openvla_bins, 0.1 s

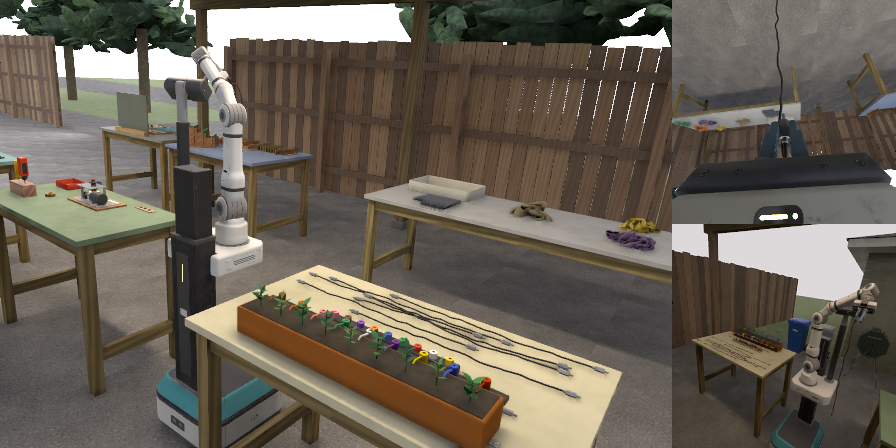R -509 -635 2421, 43 53 73, -74 -25 62, 14. Base. Camera 816, 6 -96 -29

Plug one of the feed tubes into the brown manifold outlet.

128 128 128 128 128 128 0 129 128 128
